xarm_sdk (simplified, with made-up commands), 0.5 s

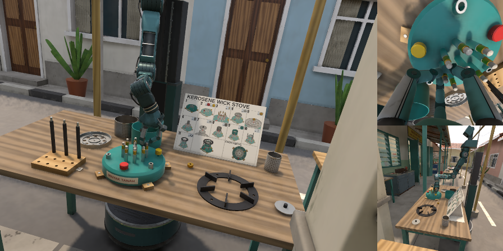R 423 186 107, 6 -15 -99, 44 -88 16, 2, tips 0 -1 145, 10 6 151, -12 7 151. Base. Camera 1309 620 595, -90 -26 -36, -32 94 12
arm.set_servo_cartesian([423.4, 185.9, 107.4, 171.0, 0.9, 26.6])
arm.set_gripper_position(9)
arm.move_thumb(0.0, -1.4, 145.1)
arm.move_index(10.2, 5.9, 151.2)
arm.move_middle(-12.1, 7.0, 151.4)
base.move(0.0, 0.0, 0.0)

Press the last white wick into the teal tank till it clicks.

arm.set_servo_cartesian([426.2, 178.9, 106.5, 171.2, 1.0, 26.3])
arm.set_gripper_position(125)
arm.move_thumb(0.0, -19.3, 152.2)
arm.move_index(16.8, 9.4, 152.1)
arm.move_middle(-16.7, 9.5, 152.4)
base.move(0.2, 0.0, -0.1)
